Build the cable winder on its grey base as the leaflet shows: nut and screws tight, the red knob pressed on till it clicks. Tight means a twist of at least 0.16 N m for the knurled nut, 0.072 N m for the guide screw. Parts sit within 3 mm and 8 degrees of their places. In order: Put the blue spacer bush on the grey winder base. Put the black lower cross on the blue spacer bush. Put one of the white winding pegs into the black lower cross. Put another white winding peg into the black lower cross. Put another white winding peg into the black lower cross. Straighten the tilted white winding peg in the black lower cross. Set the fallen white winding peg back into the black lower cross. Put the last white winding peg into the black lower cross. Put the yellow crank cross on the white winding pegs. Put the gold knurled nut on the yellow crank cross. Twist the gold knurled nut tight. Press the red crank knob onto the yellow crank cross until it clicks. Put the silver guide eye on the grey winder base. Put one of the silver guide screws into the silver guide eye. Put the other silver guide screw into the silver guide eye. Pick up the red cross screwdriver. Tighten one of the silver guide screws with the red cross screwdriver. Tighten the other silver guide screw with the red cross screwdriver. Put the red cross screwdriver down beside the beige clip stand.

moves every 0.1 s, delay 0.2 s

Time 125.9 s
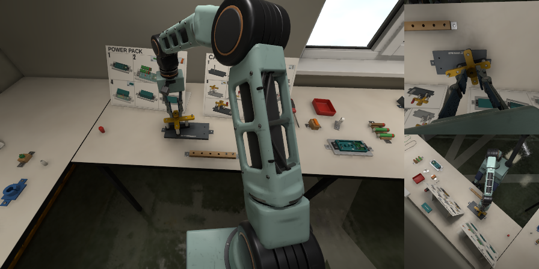C549 R470628388500600499400500494026e517527321

R500500500499560499500
R500500500500559499500
R500500500500559499500
R500500500499558499500
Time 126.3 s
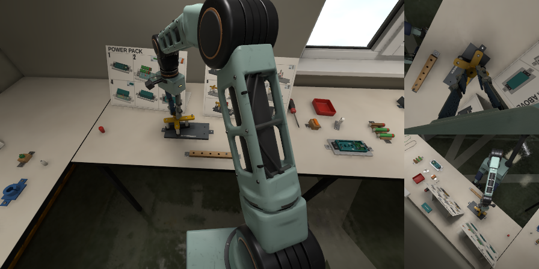C549 R470628388499600499433500575026e511526318

R500500500499558499500e490500496
R500500500499558499500
R500500500499559499500
R500500500499560499500
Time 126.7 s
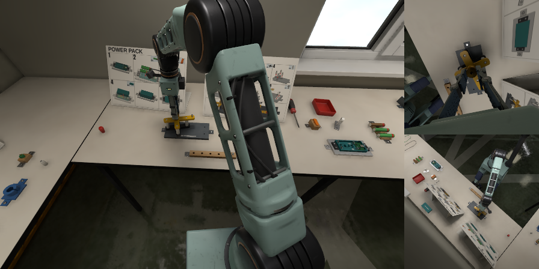C549 R471629388499600500516500599026e506525315

R500500500499555500500
R500500500499534500500
R500500500499512500500
hold
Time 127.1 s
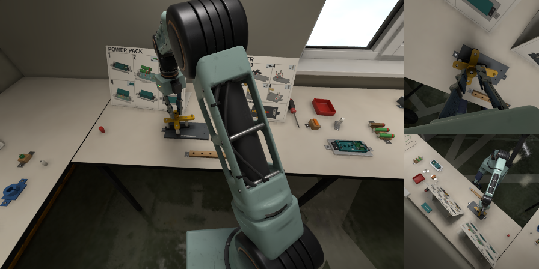C549 R471629389500600500583500556026e500525312

hold
R500500500500503500515
R500498500500503500513
R499490500500502500500
R496482499500500501504
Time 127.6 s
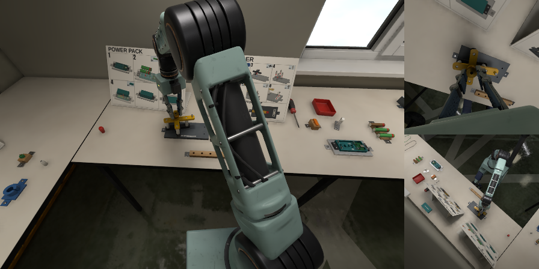C549 R471629389500600499585500553027e499526312

R484483499502496503500
R469488498504492506500
R455497496505490506500
R449503496505490506500
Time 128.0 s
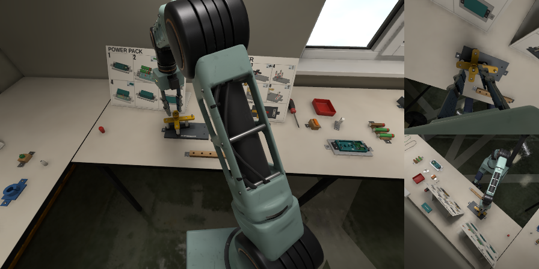C549 R468623388498600501584502554037e500524310

R447508496505490506500
R447509496505491506500
R447510496505492506500
R447511496505492506500
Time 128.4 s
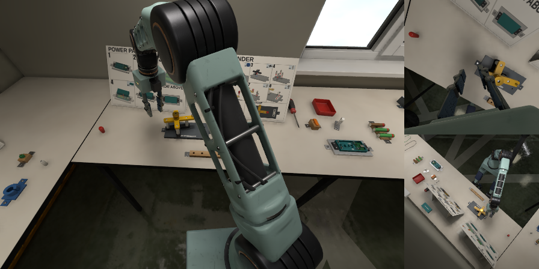C549 R446623387488599507575504566037e495525309

R447512497505492506500
R448512497505492505500
R448513497506492505500e483518504
R449514497506493505500
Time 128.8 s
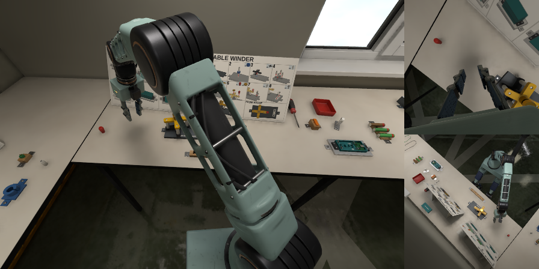C549 R423628385479597512566505575037e487531310

R451514497505494505500
R453515497505494504500
R461514499504495503500
R470513500503496503500
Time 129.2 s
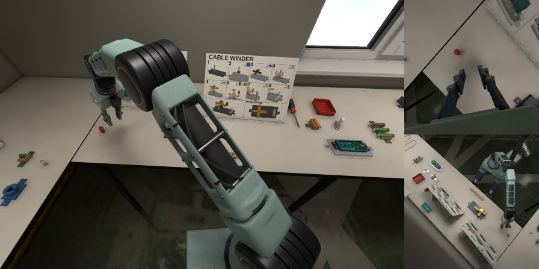C549 R400634384471594516557503582037e478541312

R481511501
R489509501502499502500
R495505501
R498502500
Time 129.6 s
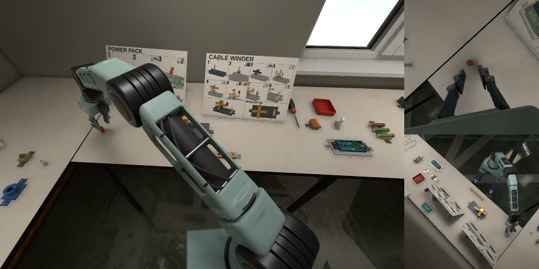C549 R387640384468593518552501586037e471550313

hold
hold
hold
R496507502
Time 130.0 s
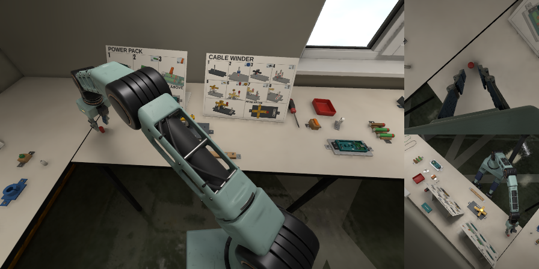C549 R385641384466592519551501586037e471551313

R493515504
R492520504
R493518504
R494515503
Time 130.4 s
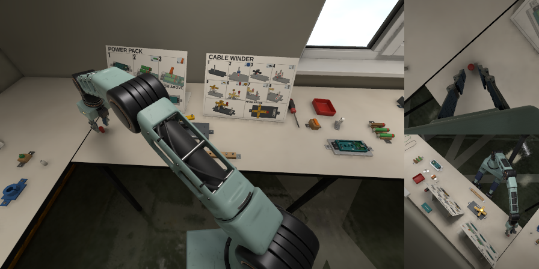C549 R383645385467592519551501586037e469555314

R495511502
R498505501
hold
hold
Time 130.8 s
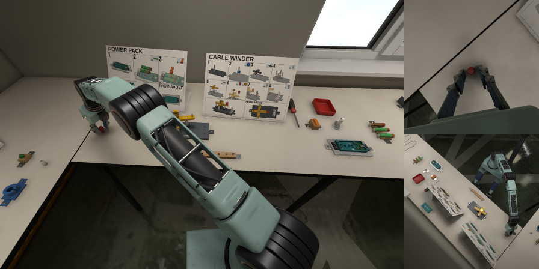C549 R381651386466592519551501586037e467562315

R500500500500500500463
hold
hold
R500501500
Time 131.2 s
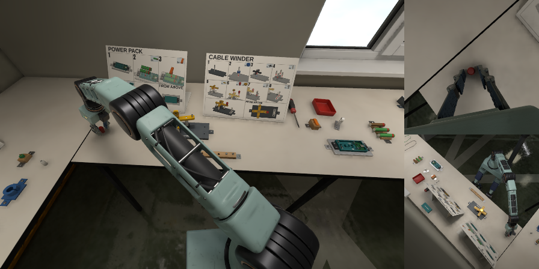C549 R381651386466592519551501586033e467562315

hold
hold
hold
hold
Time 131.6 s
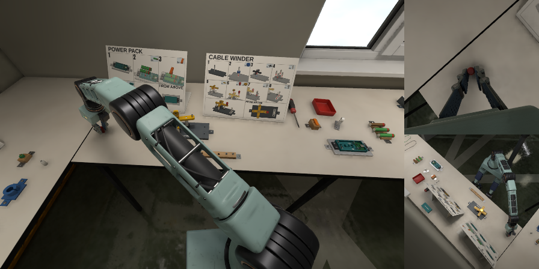C549 R381651386466592519551501586019e467562315

hold
R503491500500501500500
R510481500499503500500
R524474500499504499500
R538476500499505499500
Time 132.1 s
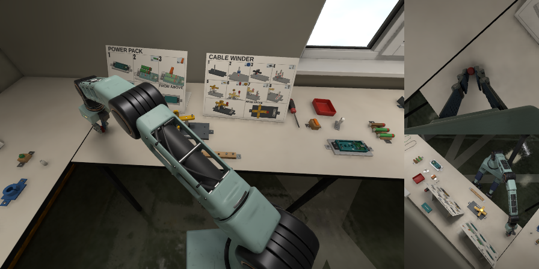C549 R382649386466592520552501585019e467561315

R546476500499506499500
R550477501499506499500e524459488
R550479502499505499500
R550481502499505499500
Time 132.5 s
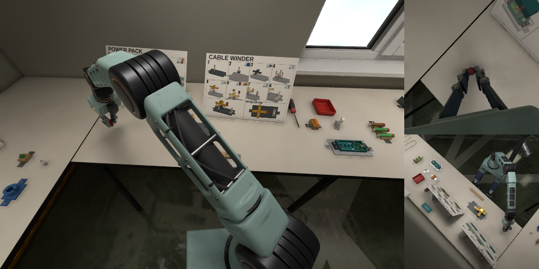C549 R399638386468592522559501581019e475543312

R551481503499505499500
R550481503500505499500
R550482504500505499500
R550484504500505499500
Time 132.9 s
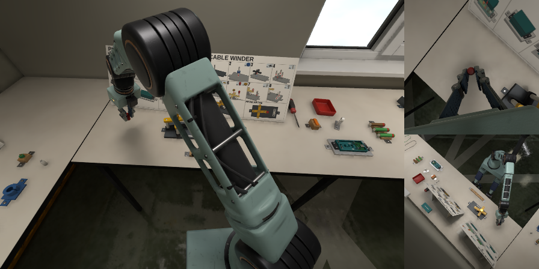C549 R421630387470592524565501576019e487528307

R551485504500504500500
R552486503500504500500
R552489503500505499500
R552491503500505499500
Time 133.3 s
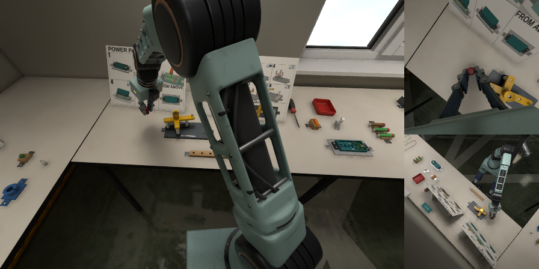C549 R444622388472592527570501571019e499518302

R552493503500504500500
R553496503500504500500
R551501502499505500500
R548506502499504499500
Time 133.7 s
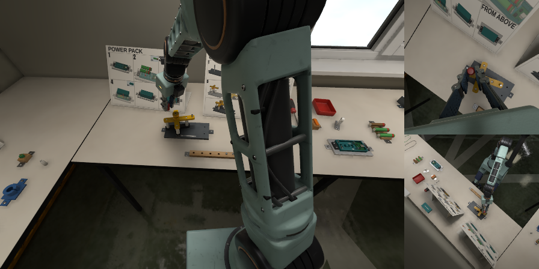C549 R467619389474592529575500566019e510512297

R540511501500503499500
R529514500500503500500
R517514500
R509512500
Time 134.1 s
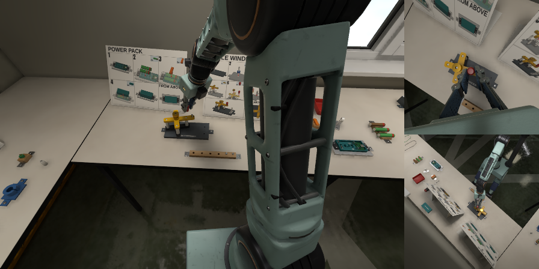C549 R486622390475592530579501562019e517510296

R503507500
hold
R500500500
hold
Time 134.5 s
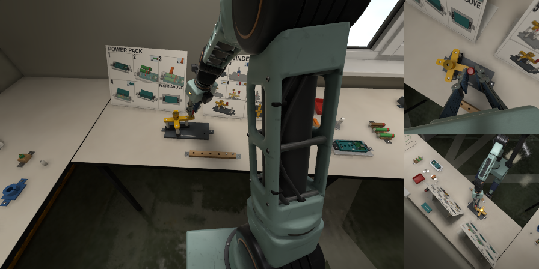C549 R490626390476592530579501561019e519510297

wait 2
R500501500
R501503500
R501506500
R500507500
R500506500
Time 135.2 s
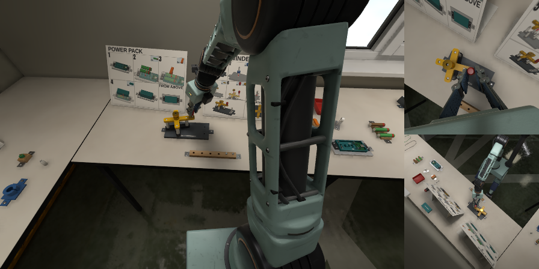C549 R490627390476592530579501561019e519511298

R500506500e503501504
R500508499
R500510499
R500507499
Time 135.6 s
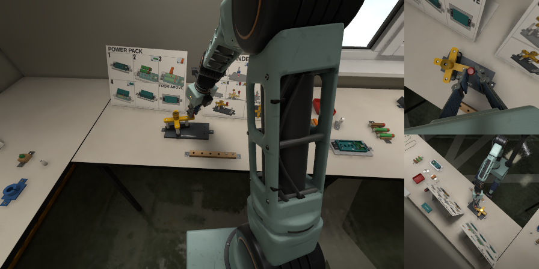C549 R490630390476592530579501561019e519511299

hold
R500500500
R500496500
R500495500
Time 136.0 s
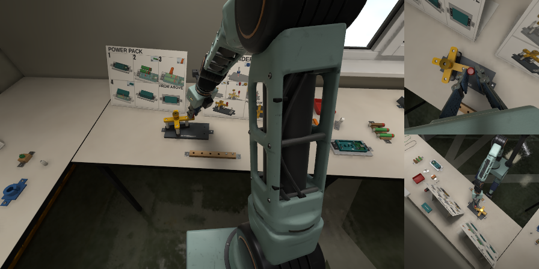C549 R490631390475592531579501561019e520511300

R500496500
hold
hold
hold
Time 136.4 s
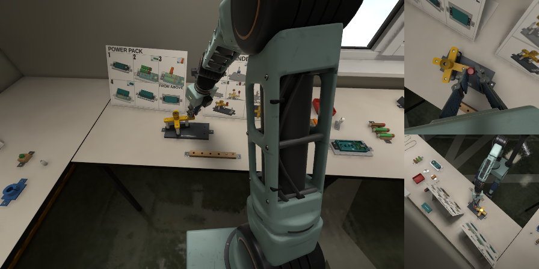C549 R490630389477592530579500561019e519511299

R501500496
R501501492
R501501491
R500501491
R500501493
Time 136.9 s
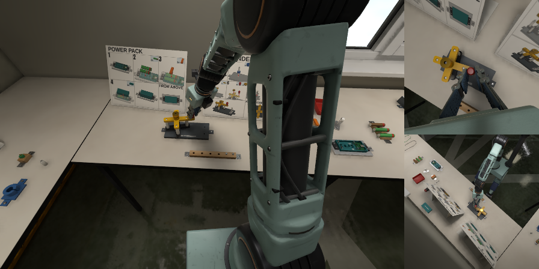C549 R490630388476592532580500560019e520511298

hold
hold
R500500498
hold
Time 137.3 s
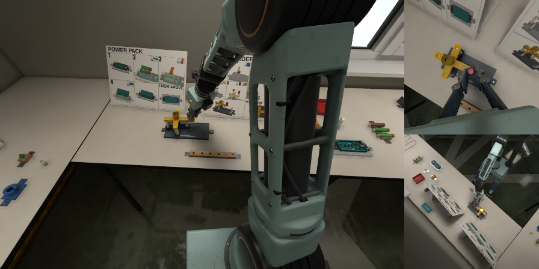C549 R490630386476592531580500560019e520510297

hold
hold
R500500499
R500500498
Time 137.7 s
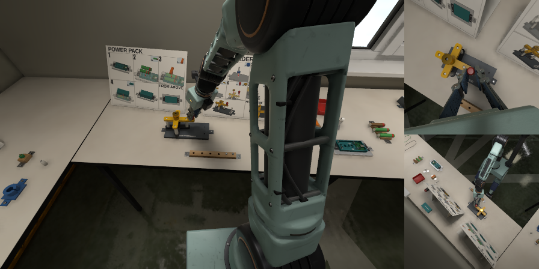C549 R490630386476592531579500561019e520510297

hold
hold
hold
R500500500500500500516
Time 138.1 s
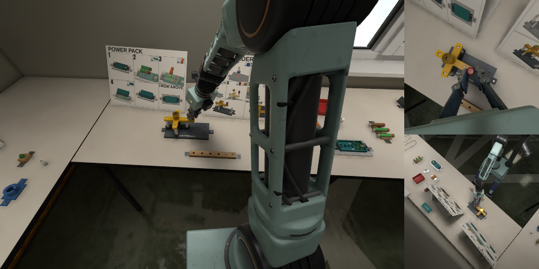C549 R490630385476592531579500561019e520510297

hold
hold
hold
R500499500
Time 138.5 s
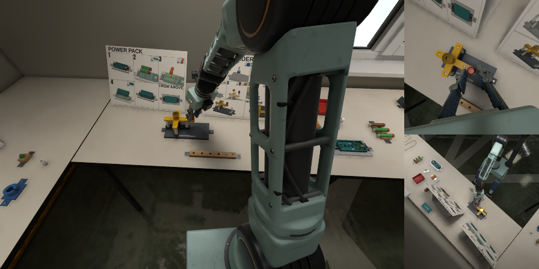C549 R490630385476592531579500561034e520510297

R502492497
R504484494
R506478493
R506476494
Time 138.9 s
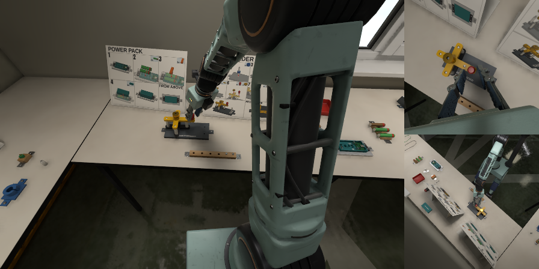C549 R491628384476592531579501561036e520509296

R503479497
R500484500
R499493501
hold
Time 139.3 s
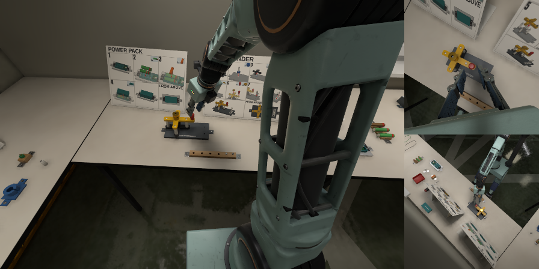C549 R492619383476592531579500561036e522506289

hold
hold
B501497500
B502493501
B504489501
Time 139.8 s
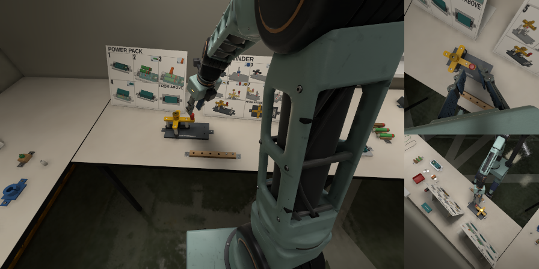C549 R492618383476592531579500561036e522506288

B505485502
B506481502
B508477503
B509473503
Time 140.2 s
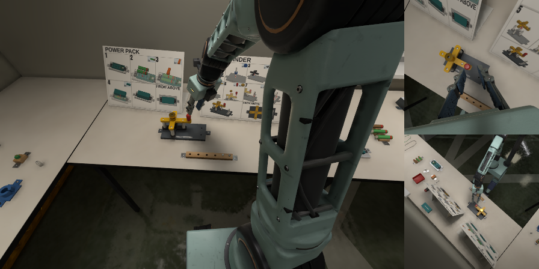C549 R492618383476592531579500561036e521506287

B510471503
R500499500 B510468503
B511466504
B512464505
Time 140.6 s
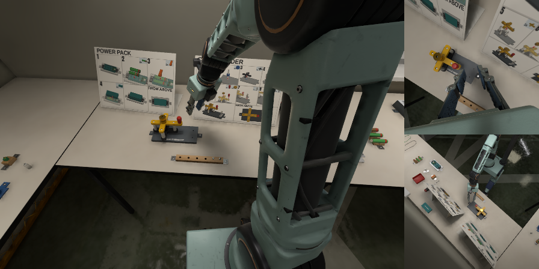C549 R492617383476592531579500561036e521506287

R500500500 B513463505
B513463504
B512463504
B512463504
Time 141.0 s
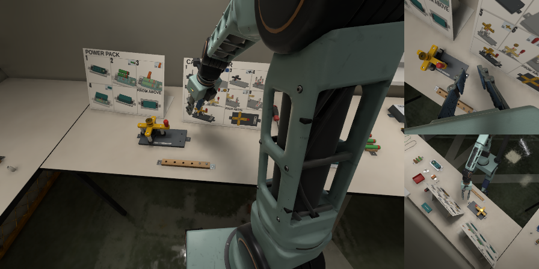C549 R492617383476592531579500561036e520506287

B512465504
B512466504
B511468504
B509472503
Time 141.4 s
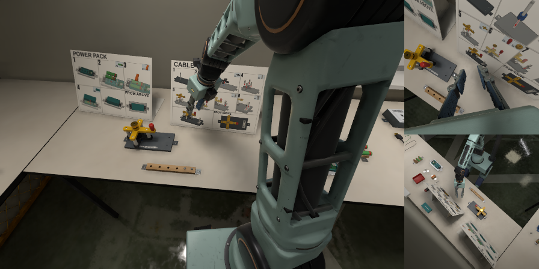C549 R492617383476592531579501561036e520506287

B508475503
B507478503
B506482502
B505486501
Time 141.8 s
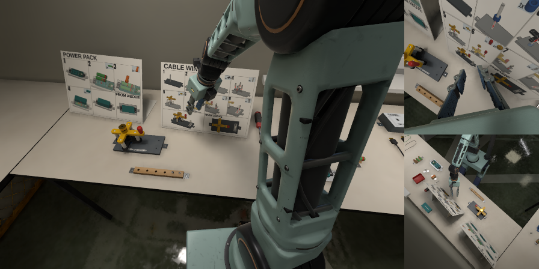C549 R492617383476592531579501561036e521506287

B503490501
B502494501
hold
hold
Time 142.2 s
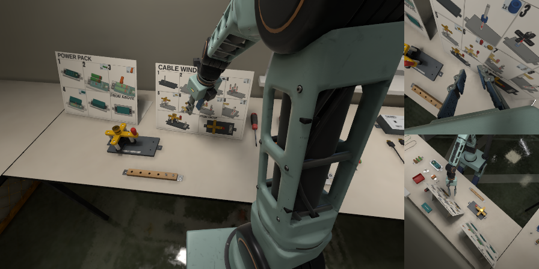C549 R492617383476592531579501561036e522506288

hold
hold
hold
R509501498502492495500
R520502496504483490492
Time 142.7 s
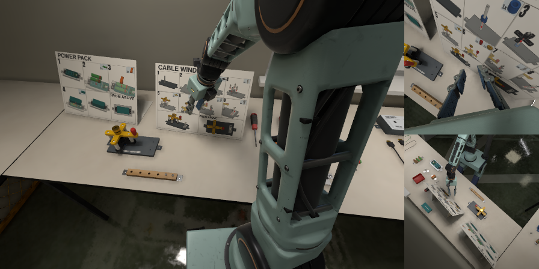C549 R492617383476592531579501561036e522506288

R535504493504477486500
R547506490504474484500
R552507489504474485500
R554506489503476486500
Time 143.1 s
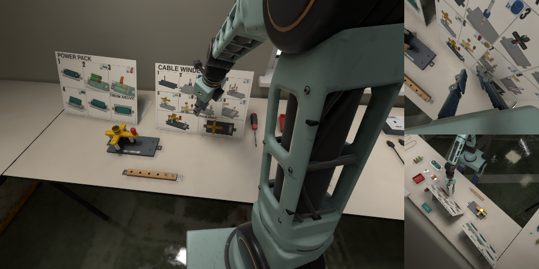C549 R501618381481594530563488576027e524505286

R553506489502477486500
R553506489502477486500
R552507489501478487500
R553507489500478487500
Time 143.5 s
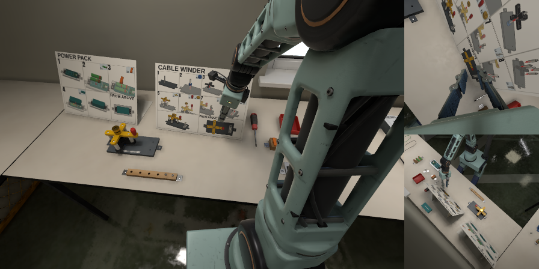C549 R524621376491595530527474593028e529504283

R552507489500479487500
R552506489500480488500
R553506489499479488500
R553507490498480488500
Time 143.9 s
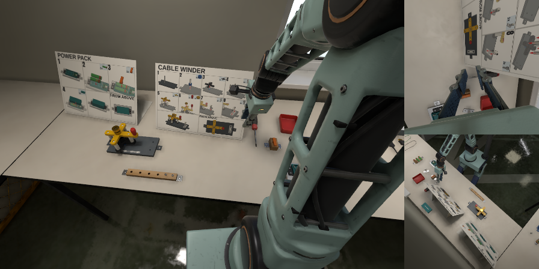C549 R546624371499596529490471595028e533504282

R551507490498480488500
R551507490498480488500
R553508490498481488500
R552509490497481489500
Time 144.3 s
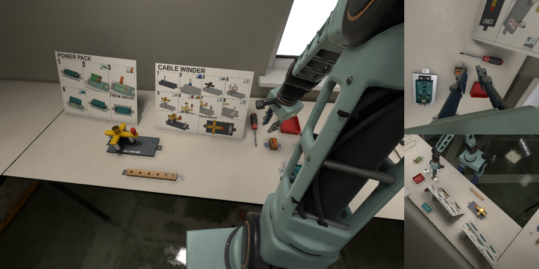C549 R569627366506596528457477587028e538504283

R550509491497482489500
R548509492497484490500
R540510493497487492500
R531510496498490494500
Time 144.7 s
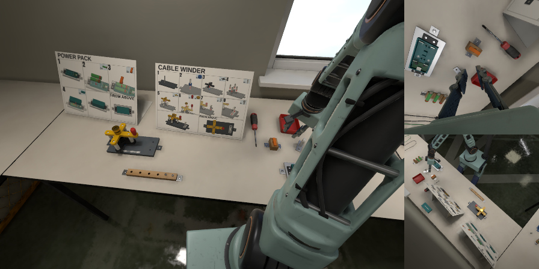C549 R592630362514595527431490571028e545506287

R520509498499493496500
R511507499500497497500
R505504500500499498500
hold
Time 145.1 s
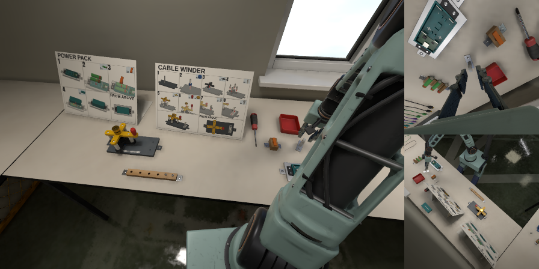C549 R606635359518595527419498559028e552509290

hold
R500500500
hold
hold
R501507503
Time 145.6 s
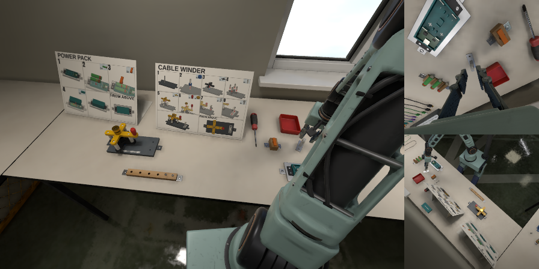C549 R608636359519594527419500558028e553510291

R503514506500499500500
R504517506
R503516505
R503513504
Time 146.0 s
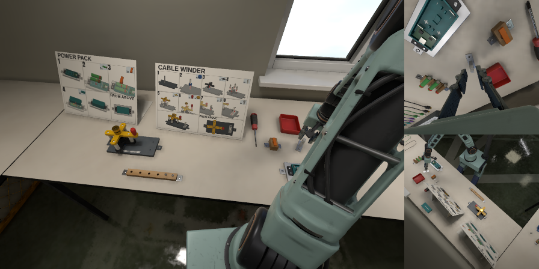C549 R608640361519595527418500557028e555511293

R502509503
R501504501
hold
hold
